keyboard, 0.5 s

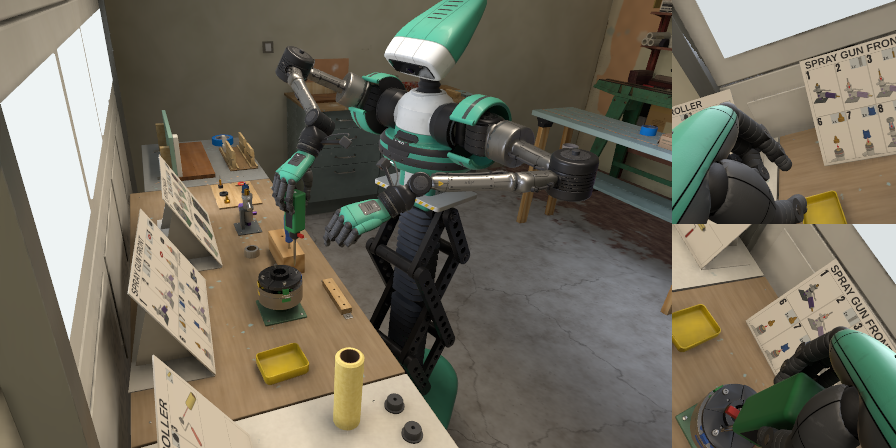R -87 510 1111, 0 100 0, -63 0 -77, 36, tips 16 21 124, 20 71 126, 4 71 125, -12 71 122, -28 67 109. L 13 512 928, -44 89 15, 79 30 53, 13, tips 15 -27 124, 15 -67 126, 7 -43 74, -10 -41 66, -22 -39 60. Base. Camera 832, 1 45 89, 100 -3 0

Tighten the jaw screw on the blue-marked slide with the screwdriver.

R> d1 f23 x15
